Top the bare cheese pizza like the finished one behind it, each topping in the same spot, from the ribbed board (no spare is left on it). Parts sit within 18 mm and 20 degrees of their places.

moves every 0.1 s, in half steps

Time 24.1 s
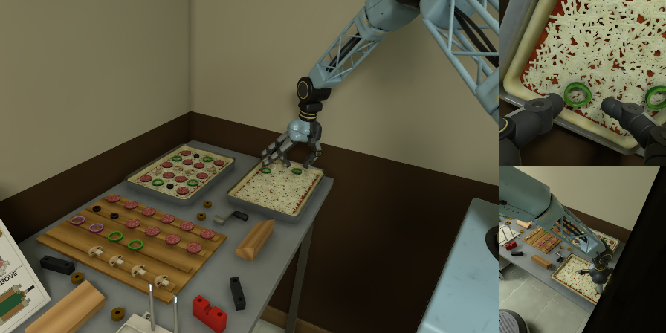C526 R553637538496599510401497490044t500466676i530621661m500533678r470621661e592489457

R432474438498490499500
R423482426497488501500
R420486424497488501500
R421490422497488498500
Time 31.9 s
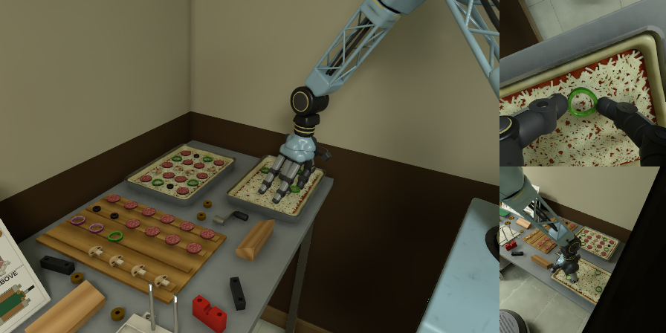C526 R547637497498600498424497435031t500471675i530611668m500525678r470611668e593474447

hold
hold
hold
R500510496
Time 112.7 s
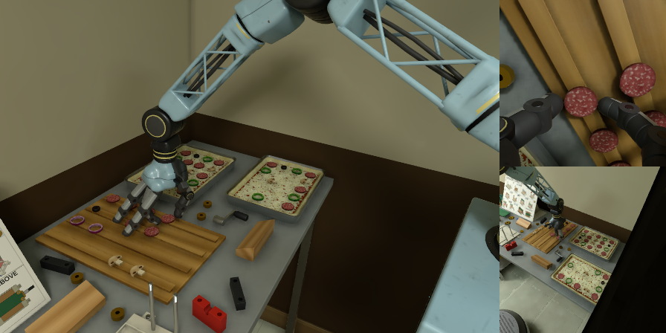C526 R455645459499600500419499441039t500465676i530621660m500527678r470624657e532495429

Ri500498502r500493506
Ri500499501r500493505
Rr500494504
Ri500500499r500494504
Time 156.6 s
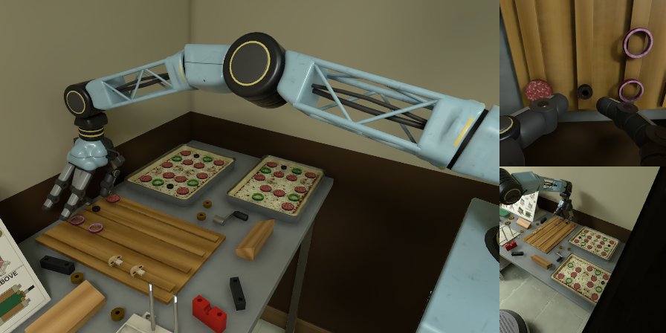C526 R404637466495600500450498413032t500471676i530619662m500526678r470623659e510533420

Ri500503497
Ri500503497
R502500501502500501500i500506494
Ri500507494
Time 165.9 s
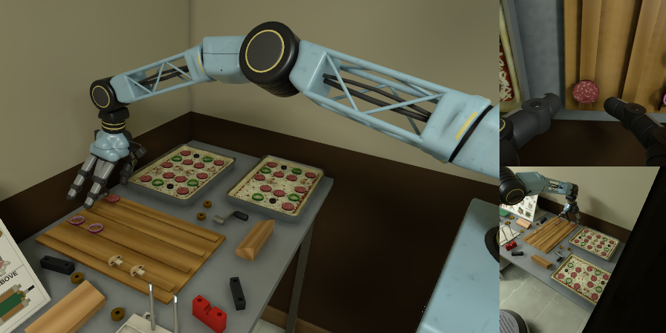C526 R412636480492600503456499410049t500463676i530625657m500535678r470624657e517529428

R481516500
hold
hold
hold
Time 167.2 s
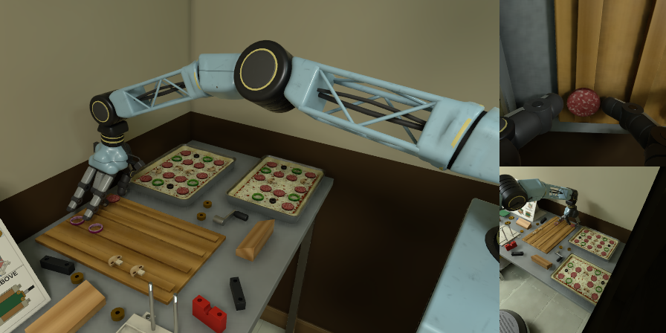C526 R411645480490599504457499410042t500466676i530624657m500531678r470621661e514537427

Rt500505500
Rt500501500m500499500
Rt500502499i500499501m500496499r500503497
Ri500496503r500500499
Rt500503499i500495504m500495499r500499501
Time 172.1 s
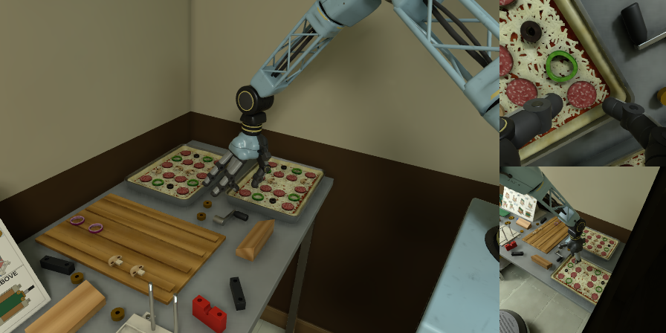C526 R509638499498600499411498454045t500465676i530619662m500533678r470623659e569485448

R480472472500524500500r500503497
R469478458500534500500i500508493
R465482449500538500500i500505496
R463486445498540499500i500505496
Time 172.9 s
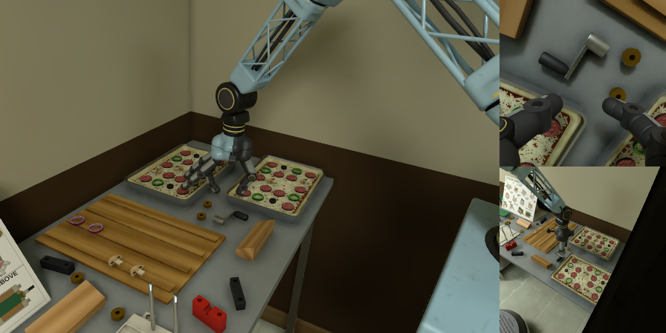C526 R496632480497600500400497501045t500465676i530623658m500533678r470624657e554474432

R461496444500540500500
R462496442500540500500
R461496444500540500500
R461498444500540500500
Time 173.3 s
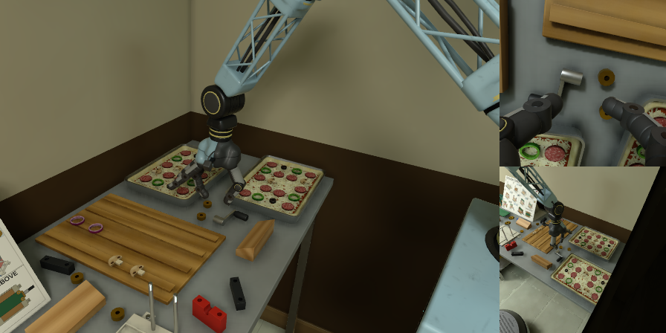C526 R487632467498600501406497534045t500465676i530623658m500533678r470624657e545471423

R461498444500538500500
R461498441500538500500
R462498442500540500500
R461500444500540500500
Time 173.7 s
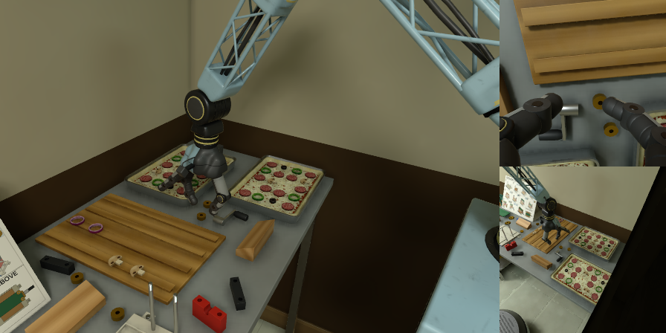C526 R479631455498600502419497559045t500465676i530623658m500533678r470624657e536470412

R461500444500540500500
R461500444500540500500
R461500444499540502500
R461500444499540502500
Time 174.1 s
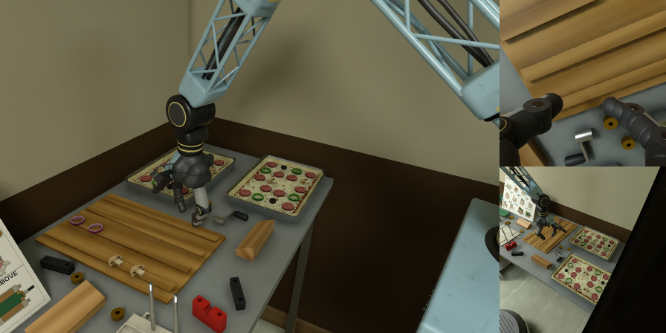C526 R472631445498600502437497577045t500465676i530623658m500533678r470624657e528470401

R461500444500540500500
R460502443500538500500
R461504441500538500500
R464504443500540500500
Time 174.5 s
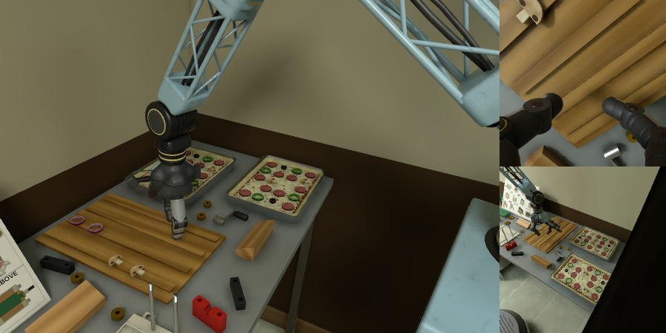C526 R464632434499600502461497592045t500465676i530623658m500533678r470624657e521470390

R464504443500540500500
R461506444500540500500
R461506444500540500500
R460506446500540500500
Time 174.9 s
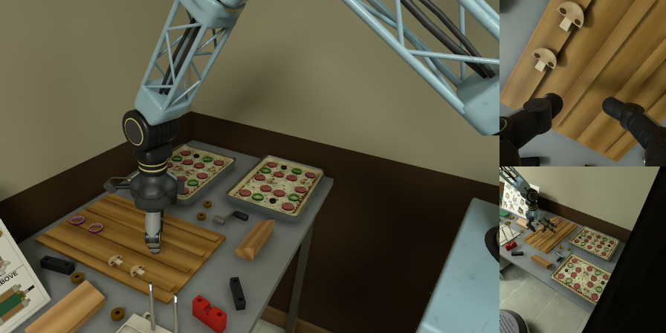C526 R457633422500600502489498599045t500465676i530623658m500533678r470624657e514473378

R461508444500538500500
R465514449500536500500
R470516456499532502500
R479514469499526502500
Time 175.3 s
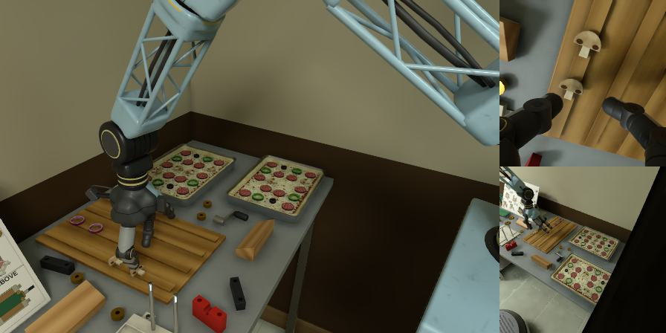C526 R449636411500600502518498598045t500465676i530623658m500533678r470624657e509477368

R486514480500518500500
R493510489500508500500
R498504496
hold
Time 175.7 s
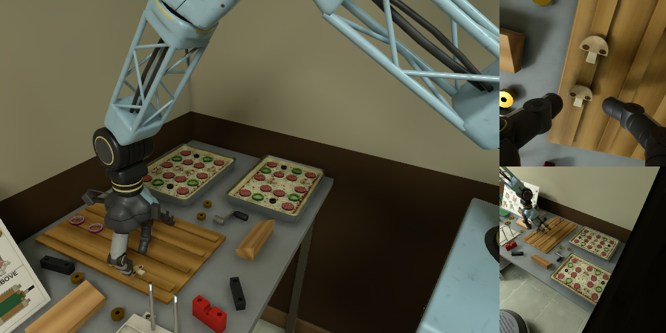C526 R447638409501600502523498597045t500465676i530623658m500533678r470624657e507479365

hold
R501520498500512500500
R504538498500522500500t500502500m500499500
R504540498500516500500t500503499i500501499m500497499r500499501
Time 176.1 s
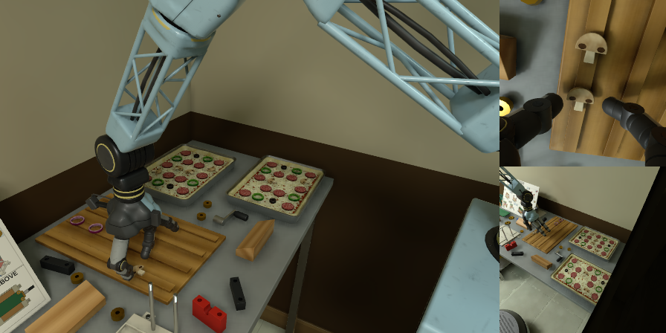C526 R448641409501600502531498595045t500465676i530623658m500533678r470624657e505481365

R501528498t500504499i500498502m500495499r500496504
Rt500501500i500502498m500499500r500501500
R501504498500500500500t500502500i500500499m500497500r500498502
R500500500t500499501i500503497m500501501r500501499
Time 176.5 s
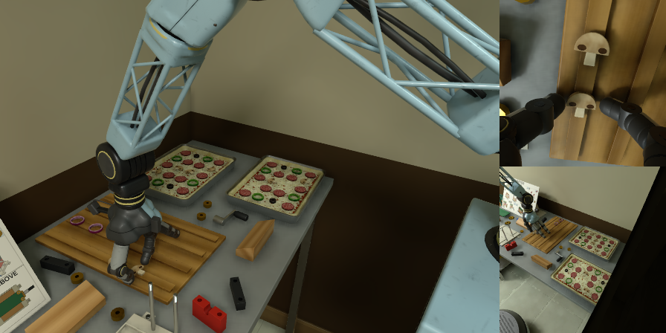C526 R448645408501600502533498594038t500468676i530620661m500529677r470622660e504483365

Rt500501500m500500501
Rt500504500m500497500
Rt500505500m500495500
Rt500501500m500495500r500503497
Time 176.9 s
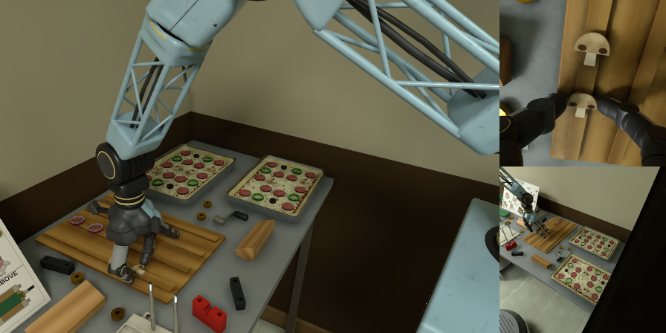C526 R448645408501600502533498594034t500469676i530621660m500527678r470621660e504484365

Rt500499500m500495500
Rt500503499i500502498m500497499r500502498
Rt500504499i500499500r500499500
Rt500506499i500498502m500497499r500498501
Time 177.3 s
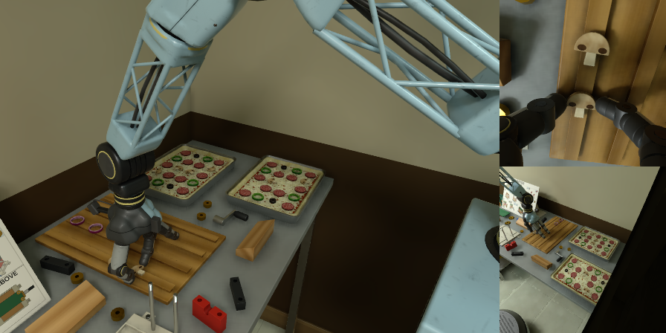C526 R448645408501600502533498594032t500470676i530618663m500525678r470618663e504484365

Ri500499501r500499501
Ri500500499r500501499
Ri500499500m500496499
R500498500t500502500i500499501
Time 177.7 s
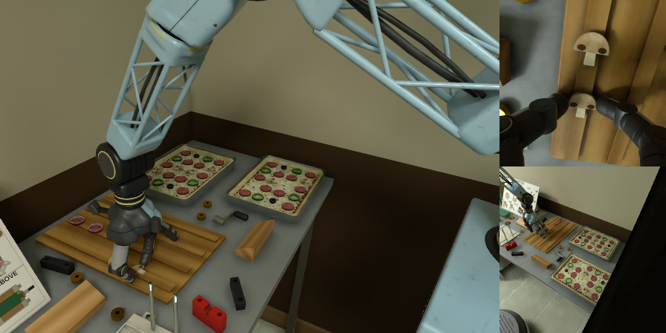C526 R448645408501600502533498594031t500472676i530616664m500525678r470617664e504484365

R500486500i500495504r500498502
R505472503i500495503r500496503
R520462521t500503499i500499500r500497502
R540458545500498500500i500499500r500500499
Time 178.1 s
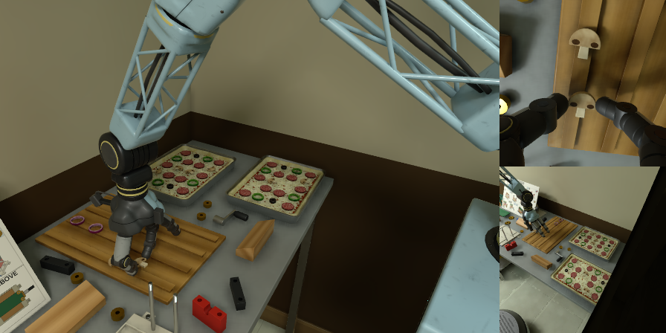C526 R451639411501600502533498594031t500471676i530613666m500525678r470613666e506480365

R561466569500496500500r500499500
R573472584500494500500i500499501
R580482588
R579486589500496500500
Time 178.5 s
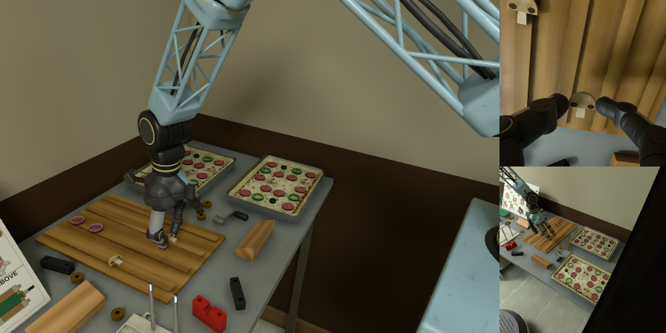C526 R463634425500600502530498595030t500472676i530612667m500525678r470613666e514473376

R579490589501496498500
R580490588501494498500
R580492588
R582494589498496499500
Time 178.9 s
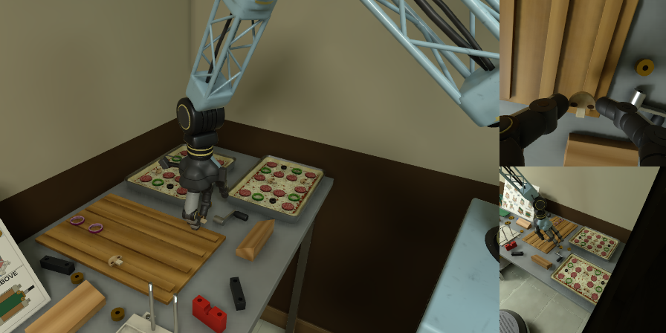C526 R479632443501600502527498596030t500472676i530612667m500525678r470613666e521469389

R581496591500496500500
R579496589501494498500
R579498587
R579498589500496500500
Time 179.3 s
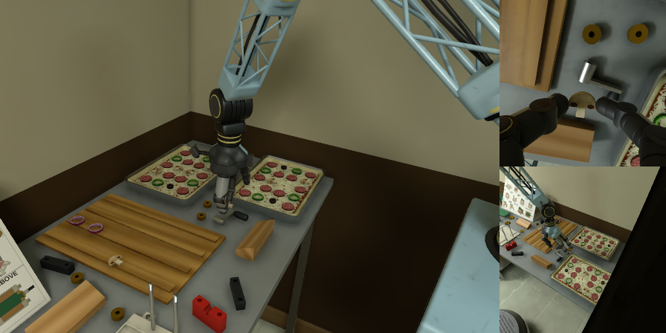C526 R495632461501600502523498597030t500472676i530612667m500525678r470613666e530468402

R581500591500496500500
R581500591502494501500
R580502585
R580502585501496498500
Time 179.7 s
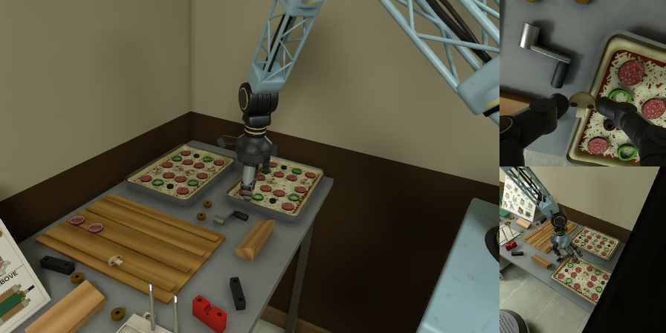C526 R514632482500600503520497598030t500472676i530612667m500525678r470613666e540469416

R580504588501496498500
R579506589500494500500
R580508588
R580508588502496501500
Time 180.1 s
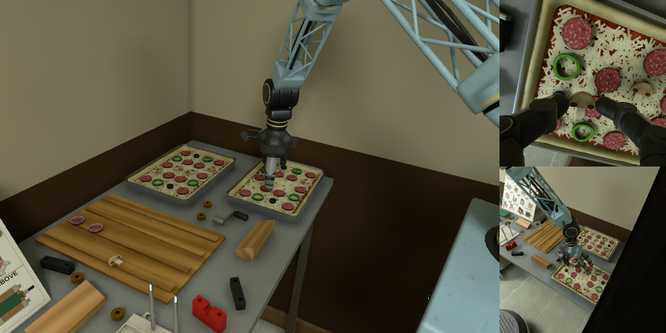C526 R530633500500600502516498599030t500472676i530612667m500525678r470613666e549473428

R573512581503496499500
R565516571501496498500
R548518552500496500500
R532518536
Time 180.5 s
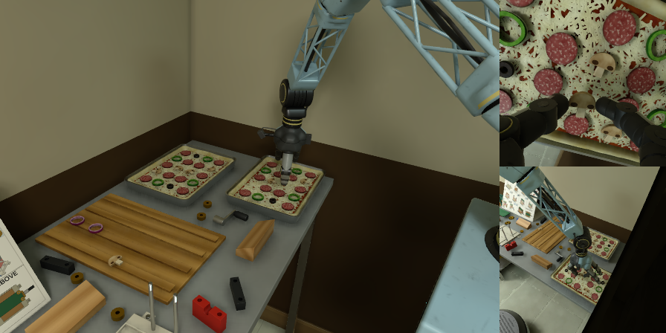C526 R542637513500600502513498599030t500472676i530612667m500525678r470613666e558479438

R516510516
R506504506
hold
hold
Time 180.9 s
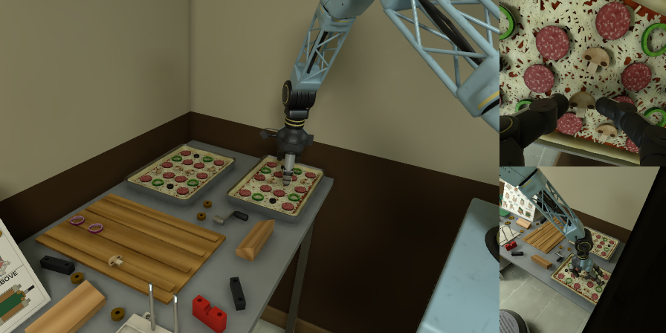C526 R543638515500600503513497599030t500472676i530612667m500525678r470613666e559480440

R500510496
R501522494t500502500i500501500m500497499
R500524496t500501500i500501500m500499500
R500514500t500499500i500499500m500501500
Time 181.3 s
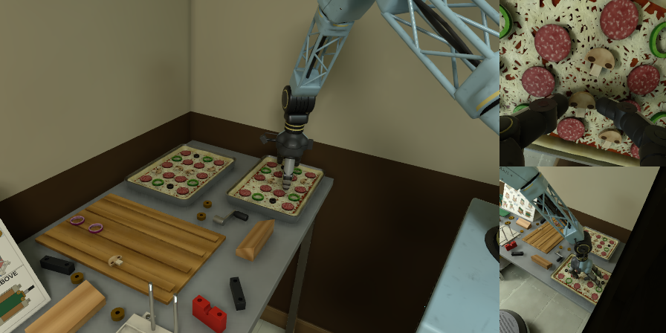C526 R543641514500600503513497599031t500472676i530614666m500525678r470613666e559482441

R500506500
Rt500499500i500500499m500501500
Rt500499500i500501499m500501500
Rt500497500m500503500
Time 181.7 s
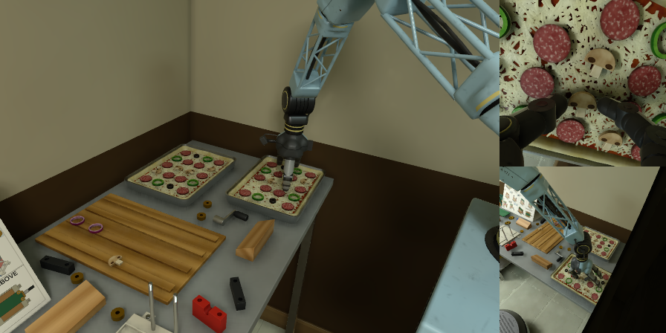C526 R543642514500600503513497599034t500470676i530612666m500527678r470613666e558483441

Rt500497500
Ri500502499m500503500r500502499
R500498500i500507495r500507495
R500486500i500508494r500507495
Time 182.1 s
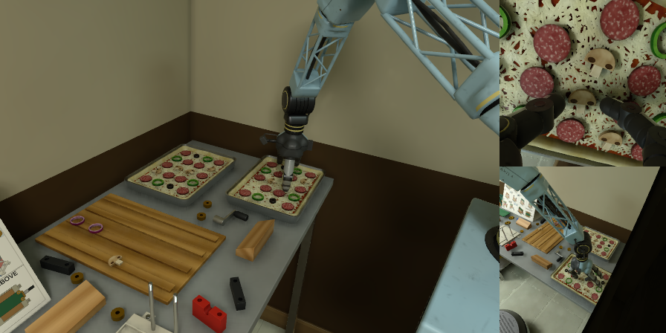C526 R543642514500600503513497599040t500468676i530616664m500530678r470617663e558483441

R498474496t500499500i500507494m500501500r500507495
R477466479t500497500i500506496m500503500r500505496
R455468459500504500500i500504497r500503497
R431474440500506500500i500503498r500502498
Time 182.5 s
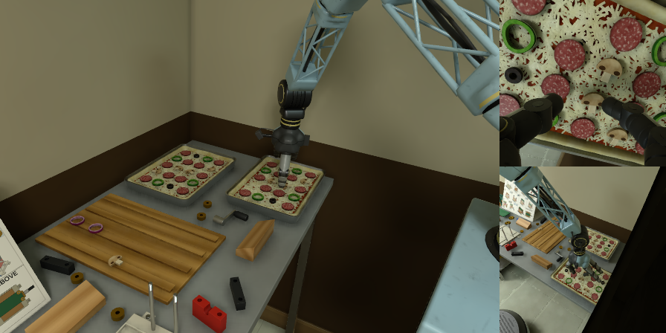C526 R537635509500600503515497599044t500465676i530624658m500533678r470623659e556478437

R421480429501506498500r500502498
R417488425500506500500
R415490424498506499500
R417492425498506499500
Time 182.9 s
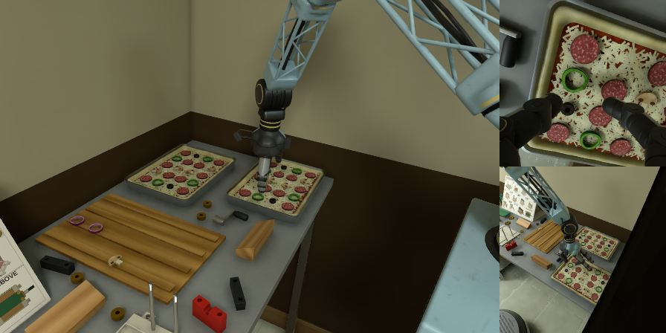C526 R521633494501600503519497598045t500465676i530624657m500533678r470624657e546473425

R414494425500506500500
R414496425500506500500
R417496425500506500500
R417498425499508502500
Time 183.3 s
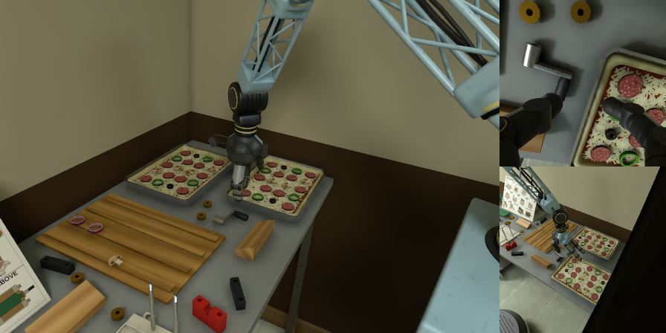C526 R504632478501600503524496597045t500465676i530624657m500533678r470624657e536472413

R415496424499508502500
R414498425498506499500
R414500425498506499500
R415502424500506500500
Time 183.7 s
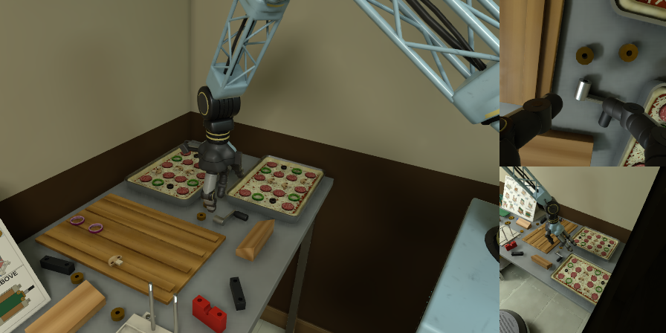C526 R486632463501600502529497596045t500465676i530624657m500533678r470624657e526472402

R417500425499506502500
R417500425499506502500
R416502426500506500500
R417504425500506500500
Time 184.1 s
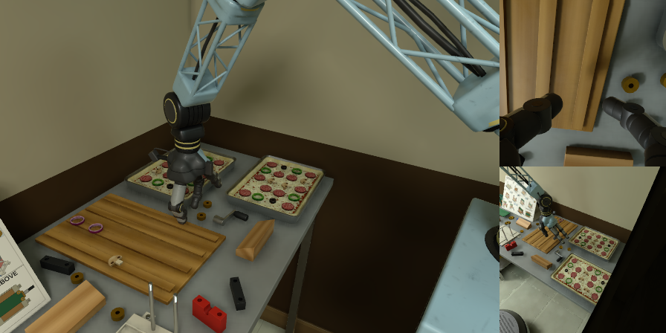C526 R471632449501600503533497594045t500465676i530624657m500533678r470624657e518474390

R415504424500506500500
R416504426499506502500
R417506425499506502500
R417508425499506502500
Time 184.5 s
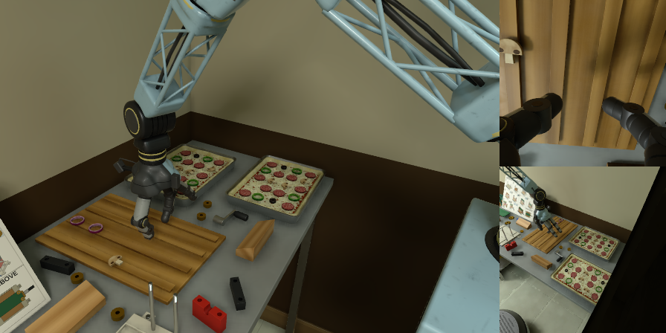C526 R452633432501600502538498593045t500465676i530624657m500533678r470624657e510478378

R417510425500506500500
R423512430500506500500
R432516438500506500500
R450516456499504502500
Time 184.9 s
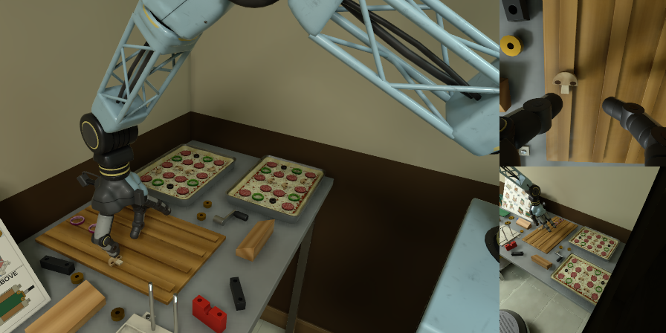C526 R439635419502600502541497591045t500465676i530624657m500533678r470624657e503485368

R466518471499502502500
R485512486
hold
hold
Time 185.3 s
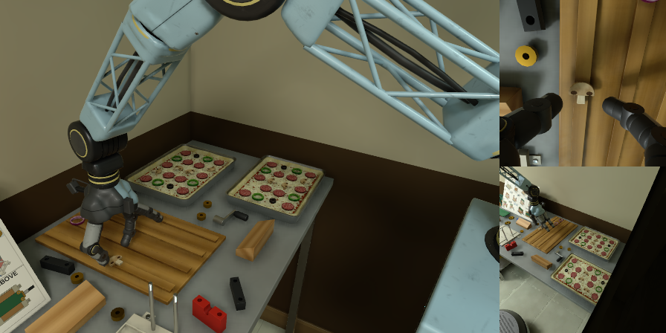C526 R434638415501600502542498591045t500465676i530624657m500533678r470624657e501488366

hold
hold
hold
R497518501
R495536501t500502500m500498500
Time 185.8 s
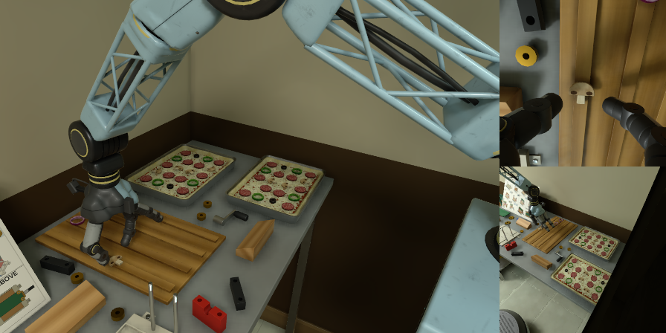C526 R434638415501600502542498591045t500465676i530624657m500533678r470624657e501489366

R495540501t500504499i500499501m500495499r500498502
R497528501t500502500i500500499m500498500r500501500
R500512500
Ri500502498
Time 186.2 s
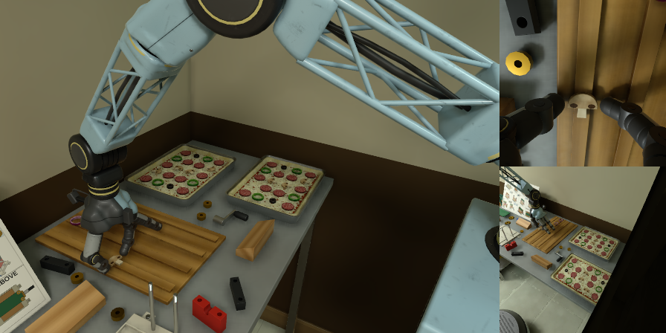C526 R433645415501600502542498591040t500467676i530622659m500530678r470625657e499494367

Ri500503497
Rt500502500i500504496m500498500
Rt500505500m500495500
Rt500505500m500495500
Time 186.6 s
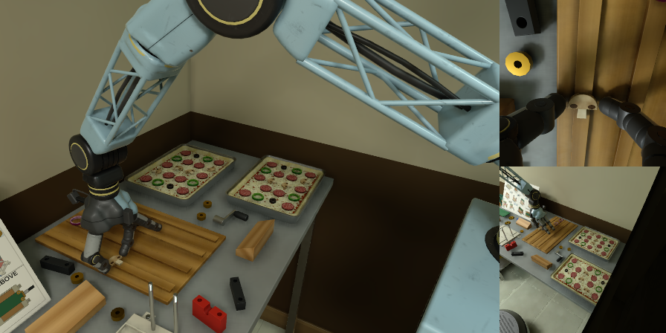C526 R433645415501600502542498591037t500468676i530620661m500529678r470624658e499493367

Rt500505500m500495500
Rt500501500m500499500
Rt500503499i500503497m500495498r500499501
R502500501i500500499r500496503
Rt500504499i500499501m500494499r500495504
